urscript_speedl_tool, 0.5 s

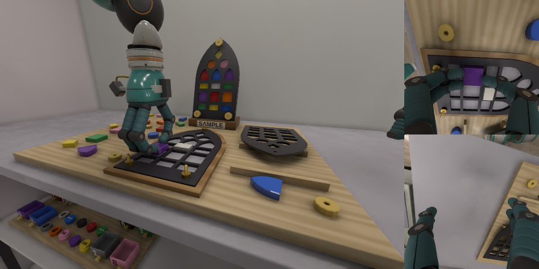R 314 50 165, 0 100 0, -100 0 6, 126, tips 0 -75 146, 12 74 147, -12 74 147. L -95 124 292, 1 100 1, 34 -1 94, 28, tips 0 25 130, 12 -20 131, -12 -20 131. Base. Camera 981, 0 31 95, 100 0 0

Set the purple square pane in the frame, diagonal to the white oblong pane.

speedl(in_tool([0.000, 0.000, 0.000, 0.00, 0.00, 0.00]), a=5) # right
rq_move(0) # right
set_thumb([0.000, 0.000, 0.000]) # right
set_index([0.000, 0.000, 0.000]) # right
set_middle([0.000, 0.000, 0.000]) # right
speedl(in_tool([0.001, 0.002, 0.010, -0.02, 0.01, 0.00]), a=5) # left
rq_move(227) # left
set_thumb([0.000, 0.000, 0.000]) # left
set_index([0.000, 0.000, 0.000]) # left
set_middle([0.000, 0.000, 0.000]) # left
set_base([0.000, 0.000, 0.000])
